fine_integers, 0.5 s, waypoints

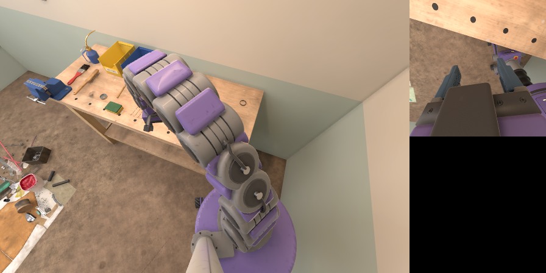R 472 313 188, 0 0 -100, 0 -100 0, 74. Base. Head -6 62. Camera 38 139 862, 47 -5 -88, -10 -100 0
47179,31328,18817,31382,-72,47,7443,0,0,0,-976,10757

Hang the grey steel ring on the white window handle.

56068,13450,15438,31261,-1579,793,6800,-1,-5,2,-976,10757
